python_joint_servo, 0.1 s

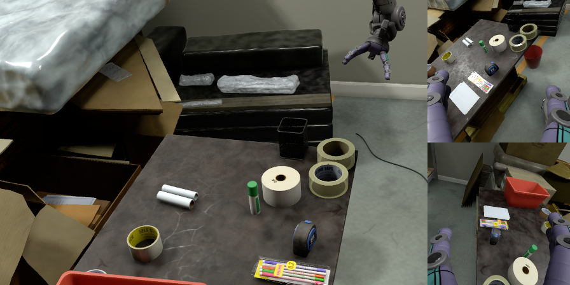R joints 143 41 -64 137 -103 90 57, 200 -290 357, 80 53 -27, 60 -72 36, 83, tips 0 -50 96, 8 49 97, -8 49 97. L joints 134 48 21 116 21 -34 -54, 315 105 368, 9 -87 -48, -92 11 -37, 83, tips 0 50 96, 8 -49 97, -8 -49 97. Torso joints 539. Camera 891 536 925, -28 -77 -57, -90 42 -14
right.servo_j([2.496, 0.715, -1.120, 2.389, -1.794, 1.578, 0.993])
right.gripper.move(0.083)
right.move_thumb(0.000, -0.050, 0.096)
right.move_index(0.008, 0.049, 0.097)
right.move_middle(-0.008, 0.049, 0.097)
left.servo_j([2.337, 0.845, 0.360, 2.016, 0.373, -0.601, -0.944])
left.gripper.move(0.083)
left.move_thumb(0.000, 0.050, 0.096)
left.move_index(0.008, -0.049, 0.097)
left.move_middle(-0.008, -0.049, 0.097)
torso.move(0.539)

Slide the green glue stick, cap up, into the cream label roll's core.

right.servo_j([2.505, 0.695, -1.133, 2.398, -1.798, 1.588, 1.004])
left.servo_j([2.356, 0.843, 0.355, 2.018, 0.370, -0.607, -0.927])
torso.move(0.512)
